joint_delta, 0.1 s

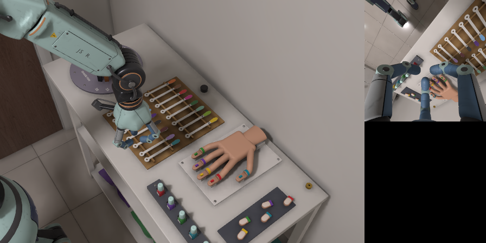R joints 12 12 122 3 39 -26, 377 -81 976, 1 0 -100, 98 21 1, 21, tips 0 -19 132, 16 10 133, -16 9 133. Torso joints 281. Base. Camera 108 -677 1829, 37 52 -77, 82 -57 0

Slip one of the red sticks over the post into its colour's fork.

R501500500501500498501t500500500i500500500m500500500 B508525500
